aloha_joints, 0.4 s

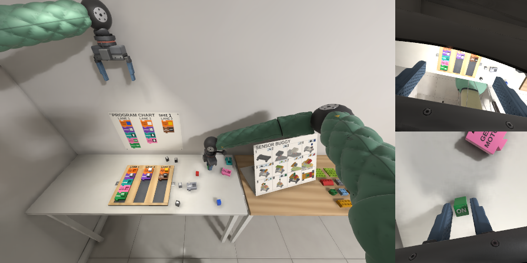R joints 86 31 -119 105 -104 61 -27, 683 -74 27, 0 0 -100, -96 -27 -1, 30. L joints 121 55 -104 100 109 -98 44, 756 351 575, 0 0 -100, 0 -100 0, 110. Torso joints 751. Camera 151 3 761, 77 0 -63, 0 -100 0
[2.109, 0.966, -1.813, 1.751, 1.897, -1.715, 0.772, 1.00, 1.501, 0.543, -2.075, 1.835, -1.807, 1.063, -0.477, 0.27, 0.751]

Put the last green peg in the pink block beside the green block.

[2.109, 0.966, -1.813, 1.750, 1.897, -1.715, 0.772, 1.00, 1.500, 0.543, -2.075, 1.834, -1.805, 1.064, -0.478, 0.00, 0.751]
